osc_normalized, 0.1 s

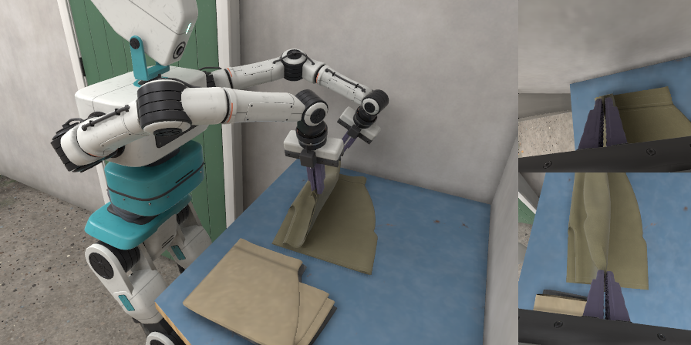R 510 69 1008, 3 34 -94, 100 -2 2, 4. L 457 491 922, -41 35 -84, 90 0 -44, 5. Base. Camera 758 -747 1533, -39 77 -50, 89 46 1

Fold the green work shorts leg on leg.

[-0.079, 0.003, 0.051, 0.004, 0.019, 0.000, 1.00, -0.036, 0.001, 0.024, -0.001, 0.011, 0.000, 0.94, 0.000, 0.000, 0.000]
